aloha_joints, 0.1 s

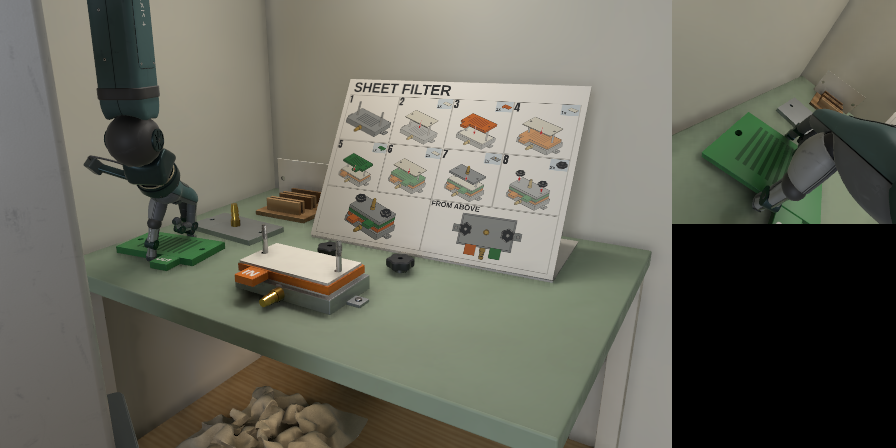R joints 38 72 110 -40 17, 454 -281 14, 15 11 -98, 61 -79 0, 62, tips 15 -6 124, 15 98 126, 7 43 74. Torso joints 867. Base. Camera -528 -105 361, 85 -42 -32, -45 -89 -2
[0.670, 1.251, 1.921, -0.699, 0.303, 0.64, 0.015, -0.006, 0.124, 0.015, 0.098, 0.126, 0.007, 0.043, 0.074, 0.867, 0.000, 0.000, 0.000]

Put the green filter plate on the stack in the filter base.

[0.669, 1.250, 1.920, -0.693, 0.292, 0.49, 0.015, -0.002, 0.125, 0.015, 0.095, 0.127, 0.007, 0.043, 0.071, 0.867, 0.000, 0.000, 0.000]
